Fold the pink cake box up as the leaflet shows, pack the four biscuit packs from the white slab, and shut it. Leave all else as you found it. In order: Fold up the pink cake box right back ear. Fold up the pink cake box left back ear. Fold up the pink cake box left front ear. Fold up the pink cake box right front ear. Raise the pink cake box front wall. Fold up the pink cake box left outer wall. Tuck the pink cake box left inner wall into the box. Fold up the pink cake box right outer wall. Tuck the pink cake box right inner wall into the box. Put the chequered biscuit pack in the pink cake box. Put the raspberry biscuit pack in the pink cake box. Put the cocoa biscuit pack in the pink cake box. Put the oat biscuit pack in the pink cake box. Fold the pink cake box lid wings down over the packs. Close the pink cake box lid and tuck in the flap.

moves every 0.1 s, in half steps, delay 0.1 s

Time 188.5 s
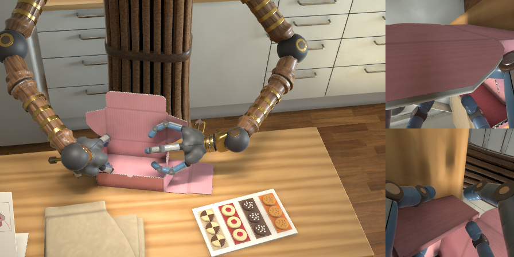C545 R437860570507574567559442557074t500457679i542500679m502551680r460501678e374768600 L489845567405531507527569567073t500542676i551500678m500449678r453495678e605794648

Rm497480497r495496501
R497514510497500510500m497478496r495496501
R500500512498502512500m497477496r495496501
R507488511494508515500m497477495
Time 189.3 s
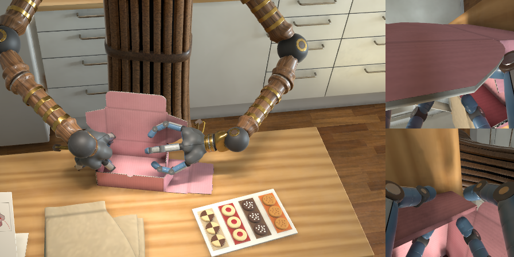C545 R441856572504581558572457555053t500459679i542500679m499531677r457499679e368763600 L488845567405531507527568568073t500541676i551500678m500449678r454496678e606794649

R513502501482508508500t500501500i499500500m501506502
R513508501476506505500t500502499i498500499m501503501r503501499
R512516500468502503500t500505498i493500497m501497498r507501497
R508520498464500502500t500502500i498500500m500502501r503500500
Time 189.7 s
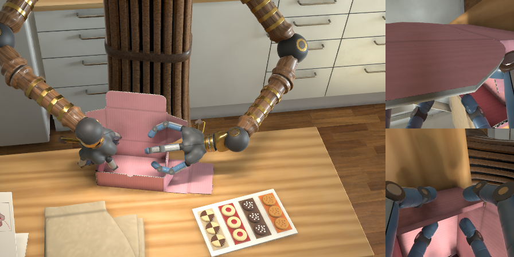C545 R444859571502591542575471559055t500461678i539500678m500536678r461500678e363762601 L489845567405531506527568568073t500541676i551500678m500449678r454496678e606794649

R505520496464500502500t500502499i497500499m500498499r504500499e474488508
R502522497464500502500t500504498i494500498m500495498r506500498e474488508
R501522498462500501500t500499501i501500501m500503501r499500501e475494511
R502522501465500501500r497500501e479502513
